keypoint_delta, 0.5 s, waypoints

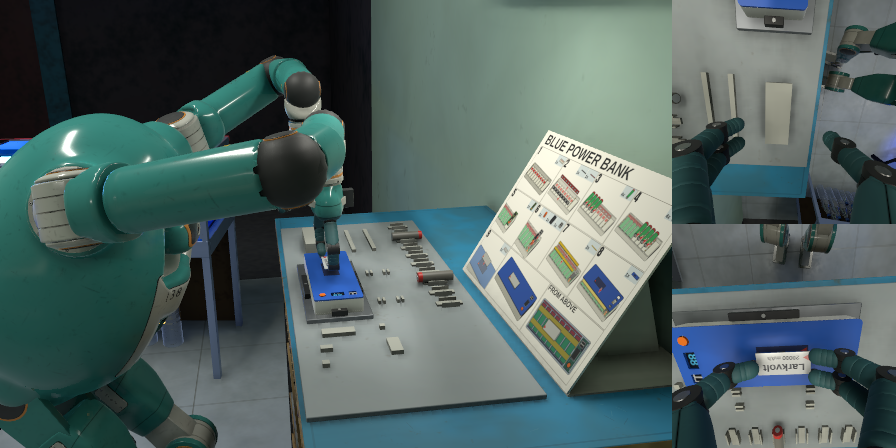R -20 427 1048, 3 100 -1, -13 1 99, 48, tips 0 -33 132, 12 31 131, -12 31 131. L -70 383 1263, 0 100 0, -99 0 -13, 86, tips 0 52 146, 12 -51 147, -12 -51 147. Base. Camera 481, -1 32 95, 100 2 0

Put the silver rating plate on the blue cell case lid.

R505509500489500512492500482t500505498i500498500m500497499 L500500500496500499505500500t500501500i500499500m500500500 B500500500
